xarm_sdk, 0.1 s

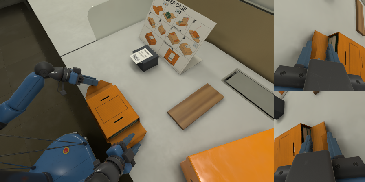R 503 -205 815, 73 35 -59, 1 -87 -49, 37. L 497 167 814, 74 -33 -59, 1 -87 49, 38. Base. Camera 456 -336 1416, 27 46 -85, 83 -55 -3
right.set_servo_cartesian([503.1, -205.0, 815.1, -140.3, -39.5, -27.0])
right.set_gripper_position(337)
left.set_servo_cartesian([497.3, 166.7, 814.0, 140.2, -39.5, 28.7])
left.set_gripper_position(341)
base.move(0.0, 0.0, 0.0)

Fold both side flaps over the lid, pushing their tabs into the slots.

right.set_servo_cartesian([503.8, -196.4, 801.9, -137.6, -36.3, -27.5])
right.set_gripper_position(331)
left.set_servo_cartesian([498.7, 157.4, 801.9, 137.6, -36.5, 29.3])
left.set_gripper_position(333)
base.move(-0.2, -0.1, 0.0)
